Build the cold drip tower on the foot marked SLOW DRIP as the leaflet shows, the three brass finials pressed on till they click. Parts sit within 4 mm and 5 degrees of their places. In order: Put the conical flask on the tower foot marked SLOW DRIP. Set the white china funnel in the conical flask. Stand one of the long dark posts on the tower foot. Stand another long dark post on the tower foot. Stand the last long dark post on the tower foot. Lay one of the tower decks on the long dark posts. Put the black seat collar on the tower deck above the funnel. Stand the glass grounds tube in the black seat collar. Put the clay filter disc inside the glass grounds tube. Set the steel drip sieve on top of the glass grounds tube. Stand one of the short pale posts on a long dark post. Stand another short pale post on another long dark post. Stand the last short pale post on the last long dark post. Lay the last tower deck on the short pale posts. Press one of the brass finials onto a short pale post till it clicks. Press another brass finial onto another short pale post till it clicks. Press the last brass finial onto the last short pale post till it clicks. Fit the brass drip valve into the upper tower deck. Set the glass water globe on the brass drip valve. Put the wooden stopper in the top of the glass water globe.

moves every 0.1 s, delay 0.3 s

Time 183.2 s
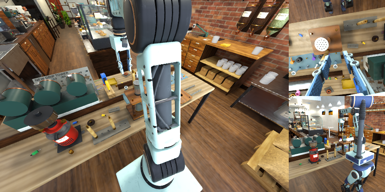C544 R474575382500600501418500442040e508505302 E468545

R480537467500510500500
R480538468500510501500
R480539468499510501500
R480539468499510501500
R480539469500509500500
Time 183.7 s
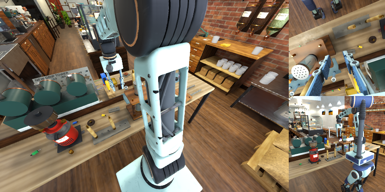C544 R462594363501600501408501460040e508502292 E468545

R481538469500509500500
R481537470500509501500
R483534473499509501500
R487526479499507500500
R491517486500504500500
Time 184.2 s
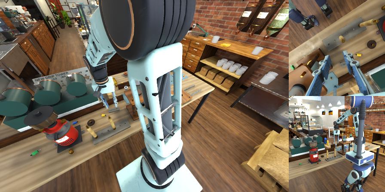C544 R451616346500600500403500478040e505502290 E468545

R496508493
R499502498
hold
R500500500
R500501500
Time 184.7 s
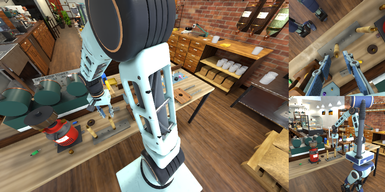C544 R446627337500600500401500486040e500503292 E468545

R501508501
R501517501
R501525501
R501528501500501501500
R501524500
R500517500500500500500
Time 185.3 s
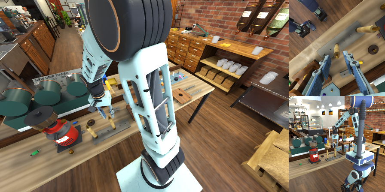C544 R446630338500600500401500486040e498504294 E468545

R500508500
hold
hold
R500500500500500500470
hold
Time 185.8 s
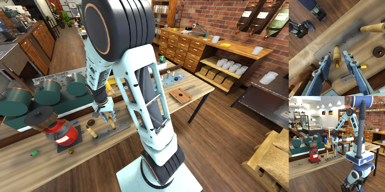C544 R447641338500600500401500487040e494507300 E468545

hold
hold
hold
hold
R500499499
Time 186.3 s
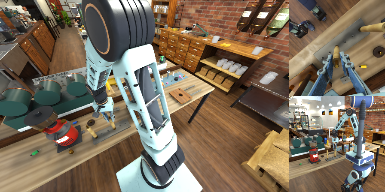C544 R447641338500600500401500487021e494507300 E468545

R500494499
R500488500
R500484500
R500482500
R500482500
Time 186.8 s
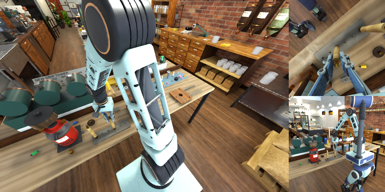C544 R447640338500600500401500487021e494507299 E468545

R500484501
R500491501
hold
hold
R506494501
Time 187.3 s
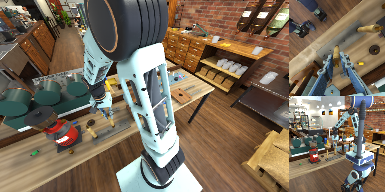C544 R447631338500600500401500487021e498504295 E468545

R512485504
R520475508
R527467511
R531463512
R533461512
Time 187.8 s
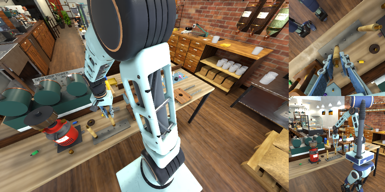C544 R449628339500600500401500487021e501503292 E468545

R534460513
R534460513
R533461513
R534460514
R535460514
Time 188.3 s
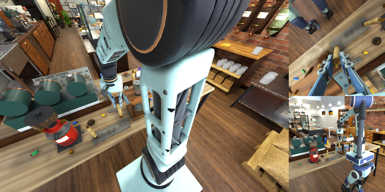C544 R466607345499600500401499487021e512500280 E468545

R535461515
R536463518
R536467520
R537472525501500499500
R538478529
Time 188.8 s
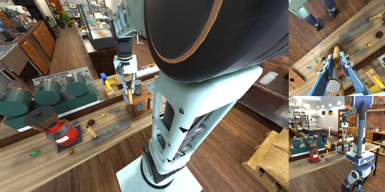C544 R485585353499600499401499487021e518499273 E468545

R537491534
R532505538
R524519538
R516526534
R509525525
